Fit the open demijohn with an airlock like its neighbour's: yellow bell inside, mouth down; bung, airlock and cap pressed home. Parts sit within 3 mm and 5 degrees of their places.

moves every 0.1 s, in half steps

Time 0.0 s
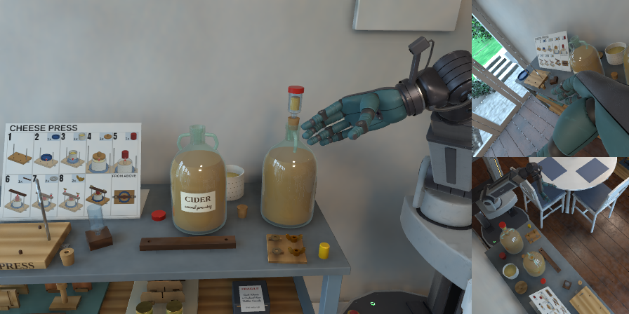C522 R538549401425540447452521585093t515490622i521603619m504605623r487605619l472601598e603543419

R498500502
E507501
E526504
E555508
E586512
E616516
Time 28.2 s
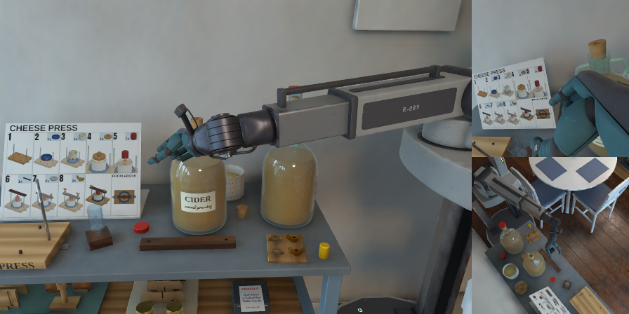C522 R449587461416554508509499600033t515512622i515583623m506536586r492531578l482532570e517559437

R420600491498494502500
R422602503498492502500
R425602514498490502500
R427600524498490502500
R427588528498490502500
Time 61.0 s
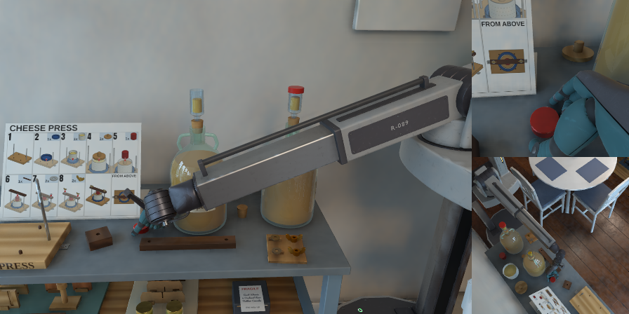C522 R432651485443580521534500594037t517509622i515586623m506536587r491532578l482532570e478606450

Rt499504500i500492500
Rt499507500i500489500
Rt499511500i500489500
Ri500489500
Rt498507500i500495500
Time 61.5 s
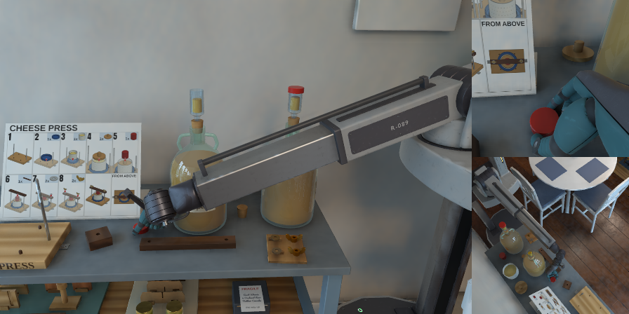C522 R432651485443580520534500594024t517516622i515573623m506536587r491532578l482532570e478606450

Rt498497499
Rt499502499i501493499m500499498r500499498l501500499
Rt499507498i501488498m500498496r500499496l502499496
Rt499506499i501493499m500498496
R498498500t499508499i501493499m500498496r500499496l502499496
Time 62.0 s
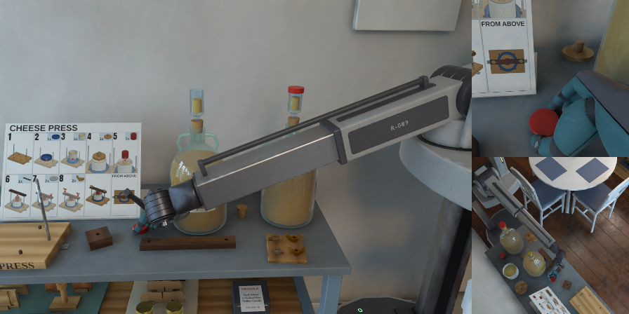C522 R432651485443580521535500594022t517515622i515570623m506535584r491531576l483531567e478606450

R498482500500502500500t499509499i501492499m500498496r500499496l501499496
R497464496t500510498i501490498m500498496r500499496l501499496
R491442481500500498500t501508499i501492499m500499496r500499496l501499496
R487426461500496498500t501504499i500496499m501499496r500499496l501500497
R487408449500492500500t501503500i500497500m500499496r500499496
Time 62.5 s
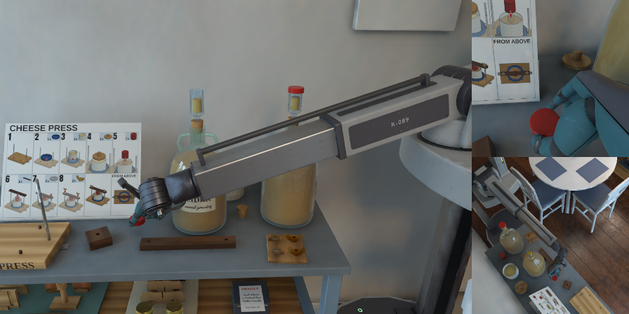C522 R431640480444580520534500594021t516516622i516570623m507533578r491529571l484530561e476596447

R494396442500488502500t501504499i500495499m500500497r500499496l500501499
R507390447500486500500t501506499i501493499m500500497r500500496l500501499
R522386453500484500500t501507499i501492499m500500497r500500496l500501499
R537388463500482500500t500508499i501491499m500500497r500500496l500500499
R548390471500480500500t500510498i501490498m500500497r500500496l501500499
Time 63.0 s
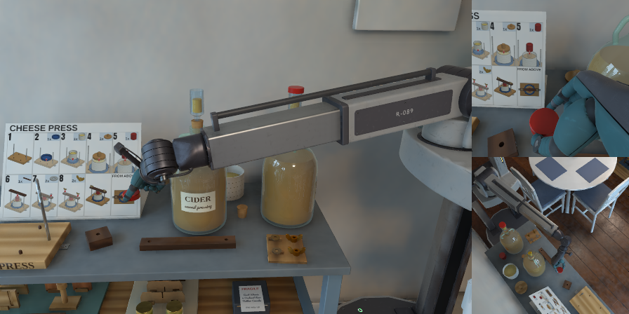C522 R434611467442580513522500598021t517516622i515570623m507532573r492529567l483531558e485570438

R558390482500476500500m500500497
R565394489498476500500t501513498i501487498r500500497
R570398498498476500500
R575402506500474500500
R581408515500476500500
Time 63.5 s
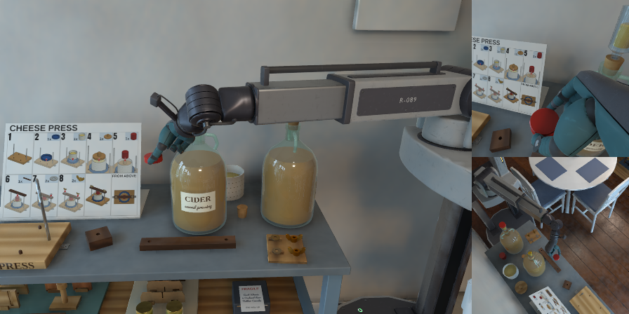C522 R452583463440580500500500600020t517516622i515570623m507532570r492528565l483531557e509546442

R586412522500478500500
R587416528500482500500
R589418532500484500500
R588420538500490500500
R585426547500496500500
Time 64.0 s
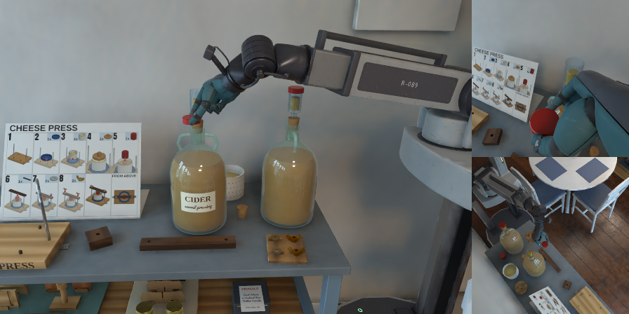C522 R476561470441580490484500599020t517516622i515570623m507532570r492528565l483531557e537528453

R579432562500504500500
R567440577500510500500
R543458589500514500500
R519480592500516500500
R499496579500516500500
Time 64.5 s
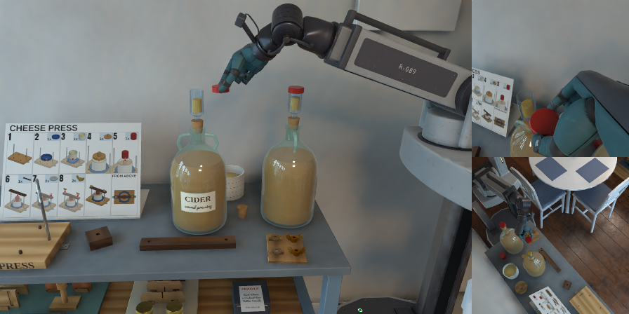C522 R491547487440580494490500599020t517516622i515570623m507532570r492528565l483531557e550518467

R492502560500512500500
R492502531
R495502511t500508499i501491499
R496502503502502500500t500505499i501494499m500501502r500501499l500500502
Rm500501504r500501500l500500503
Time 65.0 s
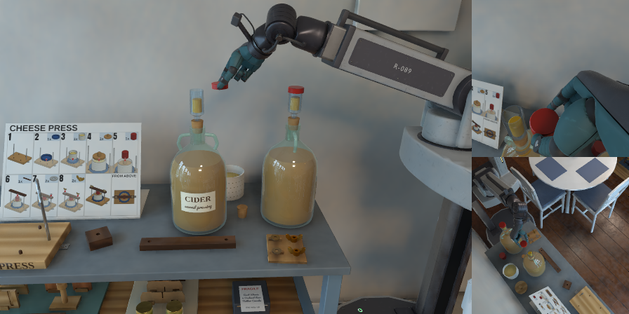C522 R491547497440580497496500600020t517516622i515570623m507532570r492529565l483531557e548518472

Rm500501504r500501502l500500504
Rm500500504l501500504
hold
Rt500506499i501492499
R496502501t500508499i501490499m500500499r499500498l501500501
Rt500509499i501489499m500500497r499500497l501500499
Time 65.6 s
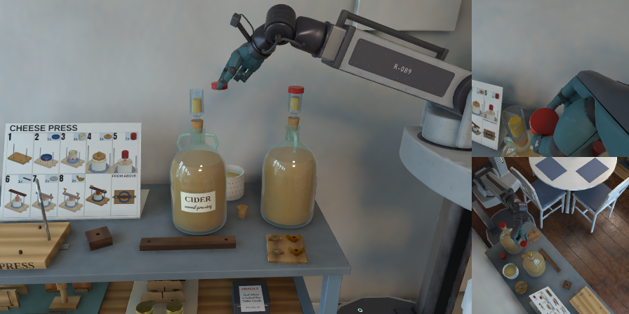C522 R490548497440580498497500600021t516516622i515570623m507533575r492530568l483531560e548518471

Rt500508499i501490499r500500496
Rt500505499i501494499m500500499r500500497
Rt500506499m500500501r500500499l501501502
R488496500502500502500m500500502r499500501
R467490498505500505500m500500503l500500503
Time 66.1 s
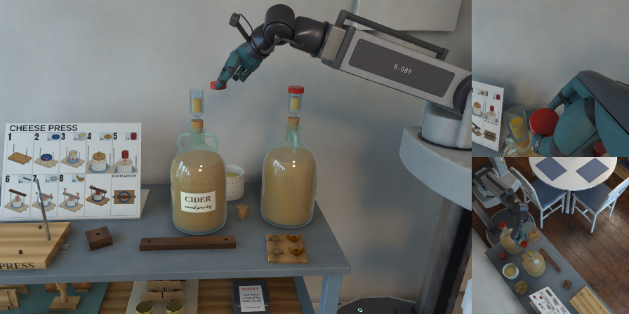C522 R489547497439579499497498600021t516516622i515570623m507533574r492530567l483531560e547518471

R449488497509500509500
R439490496516500510500
R445498496518500512500i500493499
R461510497516500514500t501508499i501491499m500500499
R480518501512500512500t501509499i501490499m500500498r500500497l501501499
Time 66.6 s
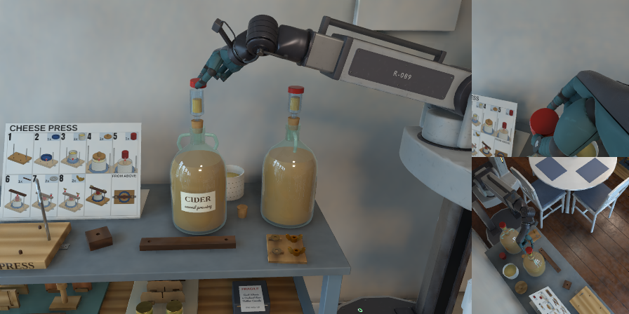C522 R476547497432572509498485599021t516516622i515570623m507533576r492529568l482530561e538522467

R492518501t500508499i501492499m500500497r500500496
R498512502t500506499i501494499m500500499r500500498
R497508505m500500501l501500502
R495506509497500496500r500500501
R493504509493500495500m500501502
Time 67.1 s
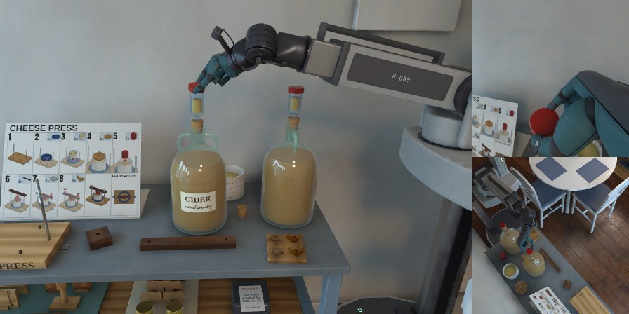C522 R475549497431572509498485599021t516516622i515570623m507533575r492529568l482531560e537526467

R493504509487500492500t500507499i500492499
R495508509480500487500t501508499i501491499m500500499r500500498l501500500
R495508507480500485500t501510499i501490499m500500497r500500496l501500499
R496506503484500488500t500511498i501489498m500499496l501500498
R498504500491500493500t500513498i501488498m500500496r500500496l501500498
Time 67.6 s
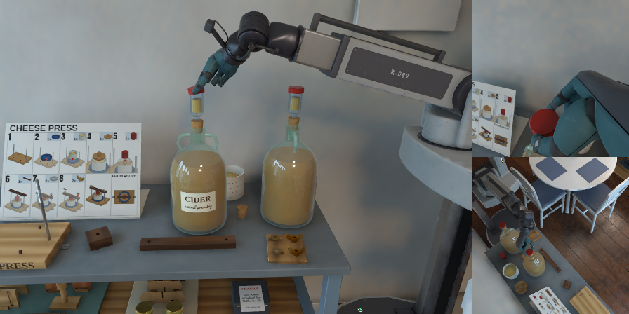C522 R475551498439579498497500600021t516516622i515569623m507533573r492529566l483531559e533521472

R500504500497500496500t500509499i501492499
Rt500506499i501494499m500500501r499500499l501500501
R498500500m499500503r499500501l501500503
Rm499500504r499500502
Rt500503500i500497500m500500501r500500501l500500501
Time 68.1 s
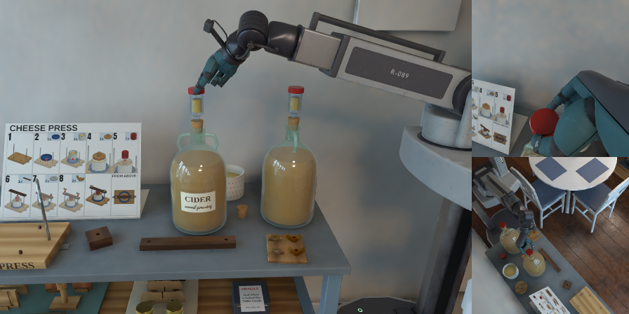C522 R475551498440580498497500600021t516516622i515570623m507533574r492529567l483530559e533520472

Rt500501500i499500500m501500498r500500498l500500498
Rt500499500i499500500
Ri500501500m500500498
Rt500499500
Rt500498500i500501500
Rt500495500i500505500r500500501l501500501
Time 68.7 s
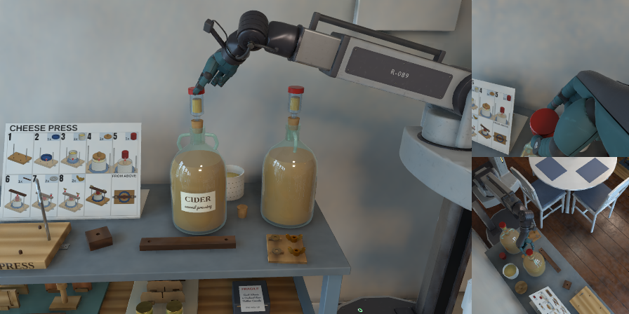C522 R475551498440580498497500600024t516514622i515572623m507533572r492529565l482530557e533520472

Rt499493500i500511500m500501507r500501506l500500502
Rt499494500i500512500m499502507r500501507l500501509
Rt499498500m499502510r500501504l500501506
R498496500t499501500m499502505r499501507l500501507
R498488498t500502500m500501503r499501503l500501502
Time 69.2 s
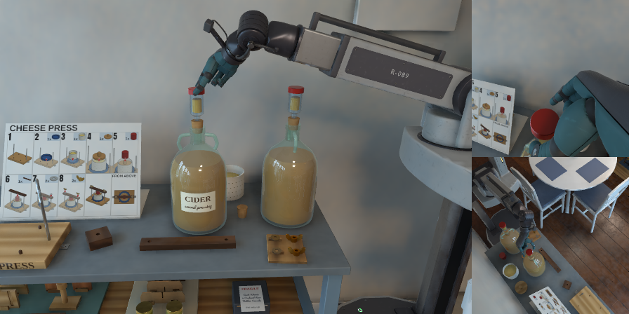C522 R475551498440580498497500600037t515508622i515585623m506535581r492530572l482531565e533520472

R499482494t500502500m500501503r499501503l500501502
R498478488t500502500m500501503r500501503l500501502
R499480478r500500502
R499490464m500501502r500500502l500501502
R500502460m500500502l500500503
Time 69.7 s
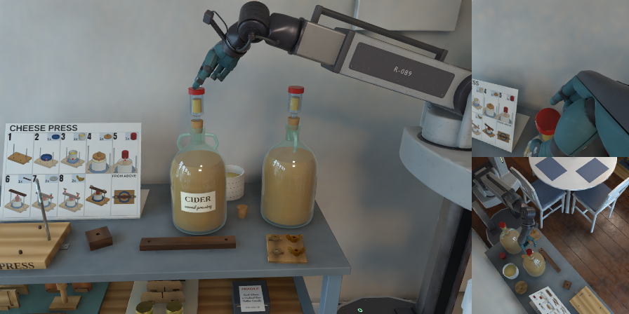C522 R475546493440580498497500600036t515510622i515585623m506536585r491531577l482532568e533516467

R500510468m500500502
R498516482
R497520494
R498520498
R496524501i499499500
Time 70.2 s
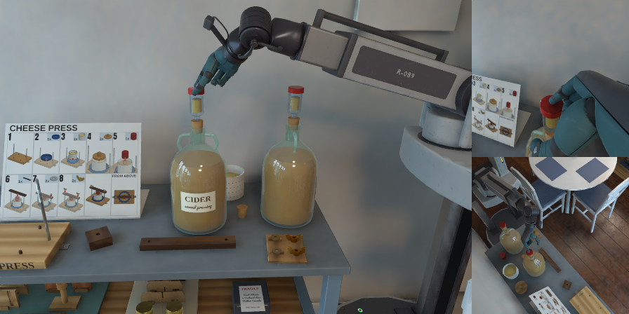C522 R475549488439579499497499600036t515510622i516586623m506536587r491531578l482532570e533519463

R494526501i498498500
R492528501i497497500
R490528501i497495500
R492528501i495493501
R492520503i494489501
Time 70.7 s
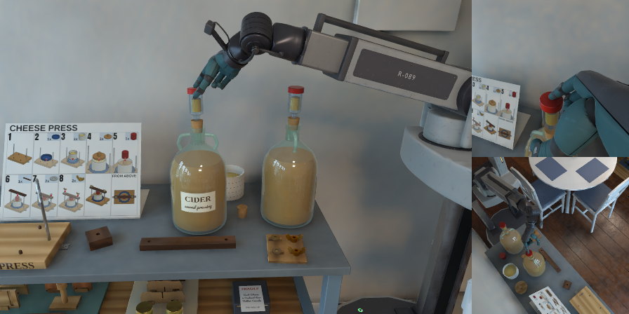C522 R476550487439579501497496600040t515510622i521593622m506536587r491531578l482532570e533521462

R493510505i493487501
R495500505i492485501
R496490503i493485501
R497486506i494486500
R497486521
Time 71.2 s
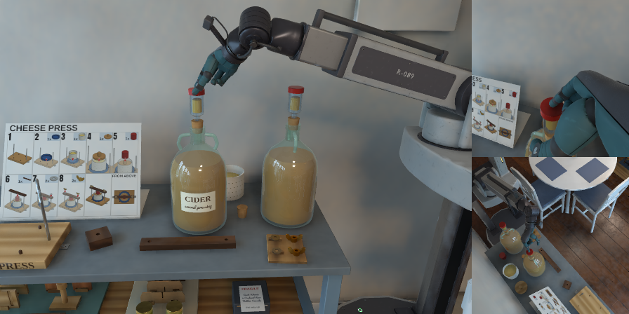C522 R475548488440580499497499600032t515510622i513579623m506536587r491531578l482532570e533518463

R499488535i499500500
R498498547i500507500
R498510543i501508500
R498522529
R498524512i501503500
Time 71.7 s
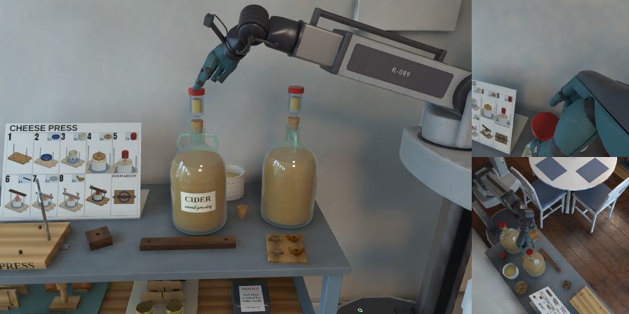C522 R475549497440580498497500600034t515510622i515583623m506536587r491531578l482532570e533518471

R499522504
R498514502
hold
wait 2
Rt500504500i500497500
Rt500507500i500493500
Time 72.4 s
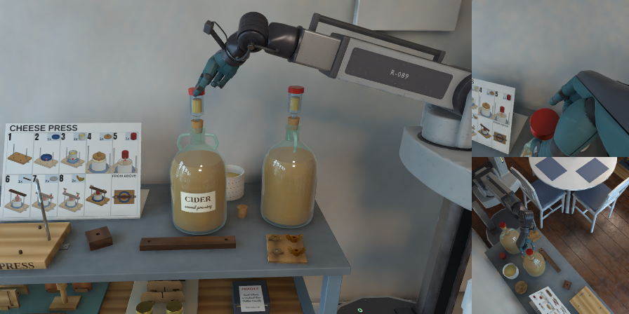C522 R475552498440580498497500600034t515511622i515584623m506536587r491531578l482532570e533521472

Rt500510500i500491500
Rt500509500i500490500
Rt500496500i500492500
R498502502t500499499i500497500m500500499r500500499l501500500
Rt501505498i501495499m500499496r500499496l501500497
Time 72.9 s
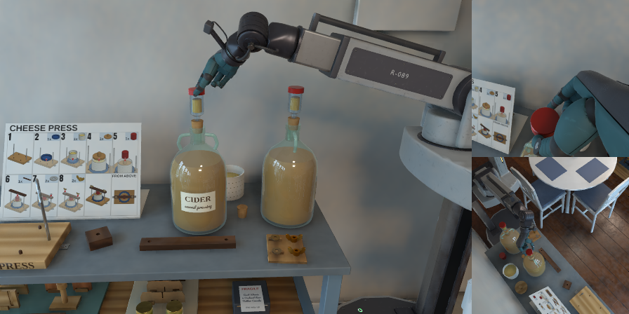C522 R475552498440580498497500600025t515514622i515573623m506536586r491531578l482532570e533521472

Rt501511498i501490499m500498496l502499496
Rm500498496r500499496
Rt500513498i501487498m500498496r500499496l502499496
Rt501515498i502485498m500498496r500499496l501499496
R498498500m500499496r500499496l501499496
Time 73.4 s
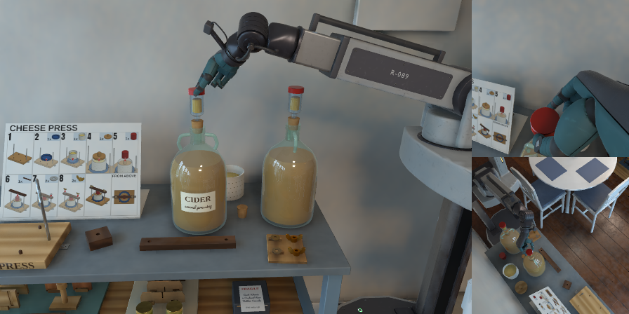C522 R475552498440580498497500600020t515517622i515571623m507533580r491530573l483531564e533521471

R498496500t501515497m500499496r500499496l501499496
Ri501485497m500499496r500499496l501500497
Rm500499496r500499496
Rm500499496r500499496l500501499
hold
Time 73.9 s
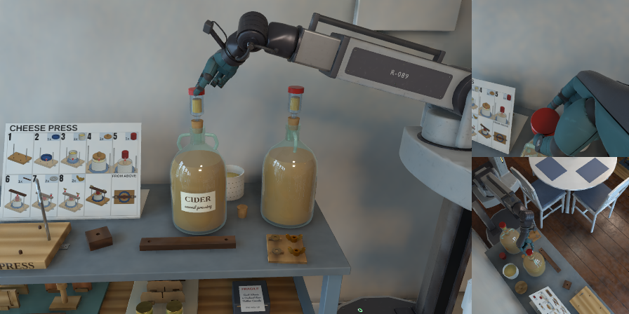C522 R475552498440580498497500600019t514517622i515571623m507532573r492528567l483530558e533521471

Rt501507499i501493499m500500499r500500499
R500500502t501500500i501500500m500500502r500500501l500500501
R500502502t500499500i500501500
hold
R498502502t500499500i500501500
R498504502
R504496501t500495500i500505500m500501501r500501501
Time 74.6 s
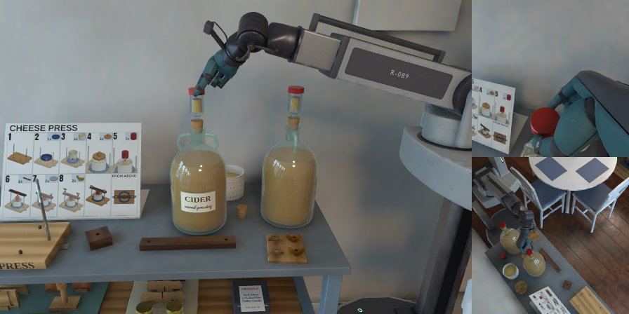C522 R475552498440580498497500600023t515515622i515573623m507532575r492528569l483530559e533521472

R512480500t500493500i500510500m500502505r500501503l500500502
R523470493500494500500t500493500i500511500m500502506l499501508
R537468479500486500500t500497500m500502507r499502507l499502510
R545476459500482500500t501500500m499503507r499502505l499501506
R543490444500482500500t500502500r500502504
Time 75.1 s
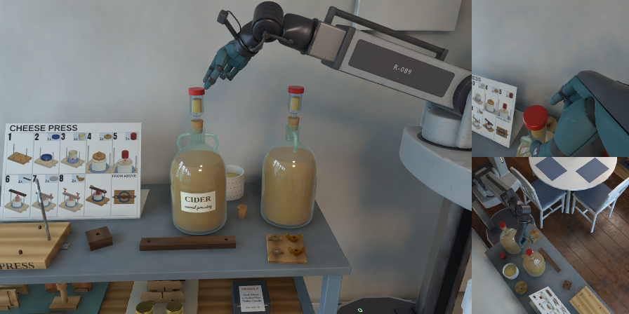C522 R483546493440580493489500599037t515508622i515585623m507535583r491530576l482531567e542516470

R534502441500486500500r500501502l500501502
R525508450500490498500t500501500m500501502l500501503
R516506468
R504502487
R498500498
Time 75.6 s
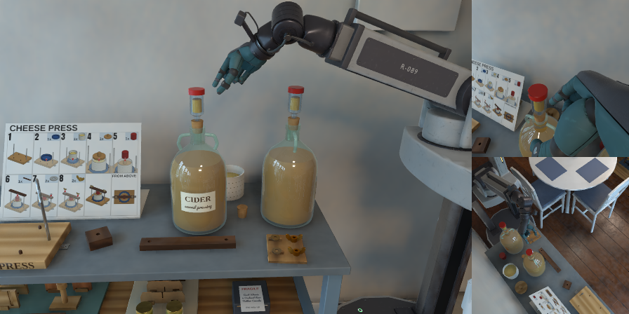C522 R489546482441580489482500598036t515510622i515585623m506536587r491531578l482532570e550517463

hold
hold
hold
hold
hold
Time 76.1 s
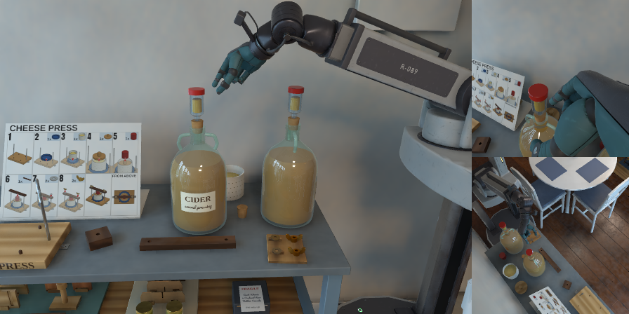C522 R489546481441580489482500598036t515510622i515585623m506537587r491532578l482532570e549517463

hold
hold
hold
hold
hold
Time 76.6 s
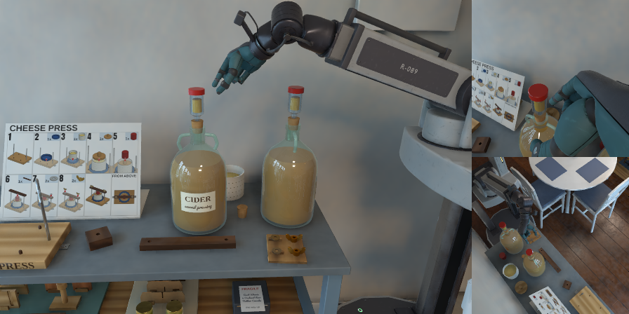C522 R489546481441580489482500598036t515510622i515585623m506537587r491532578l482532570e549517463

done
